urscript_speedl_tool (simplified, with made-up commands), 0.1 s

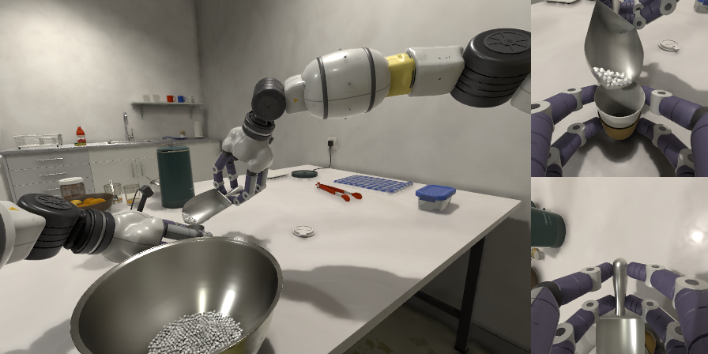R -113 215 787, -37 81 45, 74 55 -39, 17, tips 30 -20 234, 29 23 234, -29 19 234, -29 -17 233. L -213 318 625, 49 48 72, 82 0 -57, 54, tips 29 40 234, 29 -40 234, -29 -40 234, -29 40 234. Camera 372, -1 21 98, 100 3 0

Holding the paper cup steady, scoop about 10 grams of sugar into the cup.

right: speedl(in_tool([-0.006, -0.022, -0.003, 0.42, 0.17, -0.04]), a=5)
right: rq_move(252)
right: set_thumb([0.000, 0.000, 0.000])
right: set_index([0.000, 0.000, 0.000])
right: set_middle([0.000, 0.000, 0.000])
right: set_ring([0.000, 0.000, 0.000])
left: speedl(in_tool([0.000, 0.000, -0.001, 0.00, 0.00, 0.00]), a=5)
left: rq_move(205)
left: set_thumb([0.000, 0.000, 0.000])
left: set_index([0.000, 0.000, 0.000])
left: set_middle([0.000, 0.000, 0.000])
left: set_ring([0.000, 0.000, 0.000])
